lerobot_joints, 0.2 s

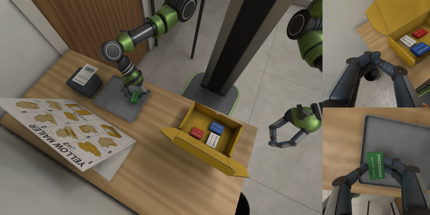R joints 17 14 79 37 -106 56, 561 -289 49, 22 2 -98, 33 -94 5, 31, tips 0 -25 145, 12 24 147, -12 24 147. L joints 32 -11 110 50 -102 9, 493 278 134, 80 -22 -56, -47 -81 -35, 0, tips 0 -3 141, 12 1 144, -12 1 144. Torso joints 718. Base. Camera 768 25 670, -32 -25 -91, -53 84 -5
{"right_j1.pos": 17.1, "right_j2.pos": 14.4, "right_j3.pos": 79.4, "right_j4.pos": 37.2, "right_j5.pos": -105.9, "right_j6.pos": 55.7, "right_grip.pos": 25, "right_thumb_x.pos": 0.0, "right_thumb_y.pos": -25.0, "right_thumb_z.pos": 145.2, "right_index_x.pos": 11.5, "right_index_y.pos": 23.6, "right_index_z.pos": 146.7, "right_middle_x.pos": -11.5, "right_middle_y.pos": 23.6, "right_middle_z.pos": 146.6, "left_j1.pos": 31.7, "left_j2.pos": -10.6, "left_j3.pos": 110.2, "left_j4.pos": 50.1, "left_j5.pos": -101.9, "left_j6.pos": 9.4, "left_grip.pos": 0, "left_thumb_x.pos": 0.0, "left_thumb_y.pos": -2.6, "left_thumb_z.pos": 140.8, "left_index_x.pos": 11.5, "left_index_y.pos": 1.2, "left_index_z.pos": 143.8, "left_middle_x.pos": -11.5, "left_middle_y.pos": 1.2, "left_middle_z.pos": 143.7, "t1.pos": 718.0, "forward.pos": 0.0, "left.pos": 0.0, "turn_left.pos": 0.0}

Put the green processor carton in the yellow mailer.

{"right_j1.pos": 17.1, "right_j2.pos": 14.6, "right_j3.pos": 84.4, "right_j4.pos": 38.2, "right_j5.pos": -110.1, "right_j6.pos": 59.1, "right_grip.pos": 13, "right_thumb_x.pos": 0.0, "right_thumb_y.pos": -17.5, "right_thumb_z.pos": 143.7, "right_index_x.pos": 11.5, "right_index_y.pos": 17.5, "right_index_z.pos": 145.4, "right_middle_x.pos": -11.5, "right_middle_y.pos": 17.5, "right_middle_z.pos": 145.4, "left_j1.pos": 31.7, "left_j2.pos": -10.6, "left_j3.pos": 110.2, "left_j4.pos": 50.1, "left_j5.pos": -101.8, "left_j6.pos": 9.4, "left_grip.pos": 0, "left_thumb_x.pos": 0.0, "left_thumb_y.pos": -21.2, "left_thumb_z.pos": 127.7, "left_index_x.pos": 11.5, "left_index_y.pos": 17.7, "left_index_z.pos": 133.8, "left_middle_x.pos": -11.5, "left_middle_y.pos": 17.6, "left_middle_z.pos": 133.8, "t1.pos": 718.0, "forward.pos": 0.0, "left.pos": 0.0, "turn_left.pos": 0.0}
